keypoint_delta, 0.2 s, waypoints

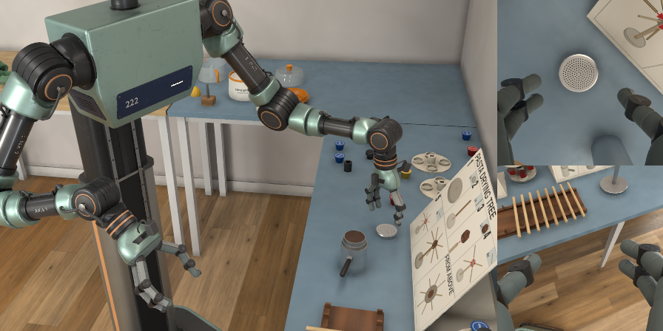R -170 764 840, 66 64 -39, -51 0 -86, 83, tips 0 -51 145, 12 50 147, -12 50 147. L 335 926 1285, 8 100 -4, 44 -7 -89, 79, tips 0 49 145, 12 -48 146, -12 -48 147. Base. Camera 999, -2 51 86, 100 4 0

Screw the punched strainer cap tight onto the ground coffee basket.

R500500500502500503498500496t500500500i500500500m500500500 L517516499488507506473494509t500500500i500500500m500500500 B500500500
